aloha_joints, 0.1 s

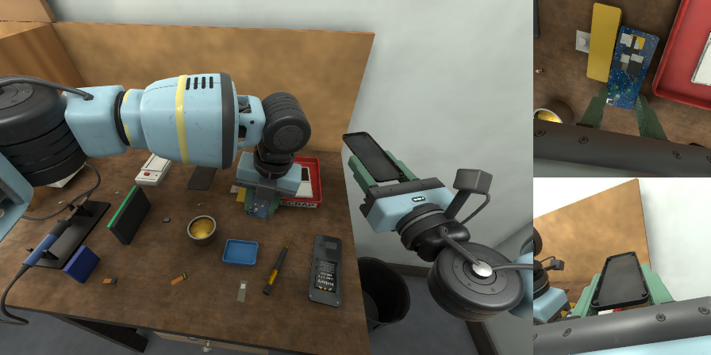R joints 130 49 -117 135 -23 -69 -70, 561 -127 146, 94 34 1, 34 -94 -1, 52. L joints 130 15 -99 88 92 -92 73, 535 67 18, -1 19 -98, 1 -98 -19, 40. Torso joints 268. Base. Head 8 45. Camera 236 11 411, 70 10 -71, 14 -99 0
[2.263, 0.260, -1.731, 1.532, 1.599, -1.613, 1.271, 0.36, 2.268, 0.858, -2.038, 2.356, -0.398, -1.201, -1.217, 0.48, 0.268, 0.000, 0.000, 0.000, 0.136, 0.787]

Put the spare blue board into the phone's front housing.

[2.272, 0.276, -1.716, 1.547, 1.607, -1.614, 1.270, 0.36, 2.268, 0.858, -2.038, 2.357, -0.398, -1.201, -1.217, 0.39, 0.268, 0.000, 0.000, 0.000, 0.137, 0.787]
